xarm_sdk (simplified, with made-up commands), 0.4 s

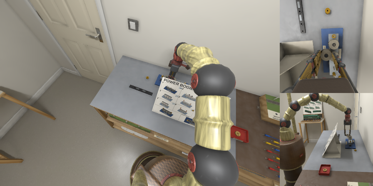R 610 444 130, -1 0 -100, 94 33 -1, 42. Base. Camera 28 243 885, 36 33 -87, 68 -73 0
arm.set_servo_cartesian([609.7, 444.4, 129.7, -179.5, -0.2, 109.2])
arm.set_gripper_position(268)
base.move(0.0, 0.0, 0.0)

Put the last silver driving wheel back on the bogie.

arm.set_servo_cartesian([663.6, 382.2, 131.7, -179.6, 0.0, 109.2])
arm.set_gripper_position(212)
